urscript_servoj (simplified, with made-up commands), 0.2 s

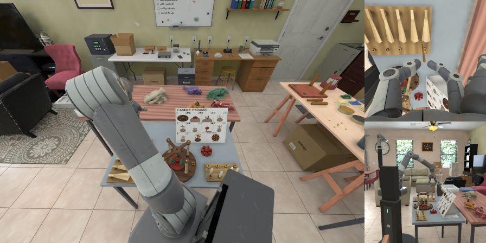R joints 8 30 -29 96 -3 64 7, 551 -304 243, 3 -7 -100, 40 -91 7, 15, tips 0 -23 175, 30 124 158, 0 15 177, -30 124 158. Torso joints 750. Base. Head -61 44. Camera -20 85 863, 35 -62 -70, -87 -49 0
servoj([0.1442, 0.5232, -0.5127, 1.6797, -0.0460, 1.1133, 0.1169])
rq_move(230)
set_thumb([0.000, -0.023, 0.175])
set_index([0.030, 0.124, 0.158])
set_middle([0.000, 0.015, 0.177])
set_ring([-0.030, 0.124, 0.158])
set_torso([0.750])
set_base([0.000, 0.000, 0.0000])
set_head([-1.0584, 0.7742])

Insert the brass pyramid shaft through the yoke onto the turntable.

servoj([0.1451, 0.5210, -0.5124, 1.6837, -0.0430, 1.1059, 0.1175])
set_thumb([0.000, -0.022, 0.176])
set_index([0.030, 0.125, 0.157])
set_middle([0.000, 0.019, 0.178])
set_ring([-0.030, 0.124, 0.157])
set_base([0.000, 0.000, -0.0001])
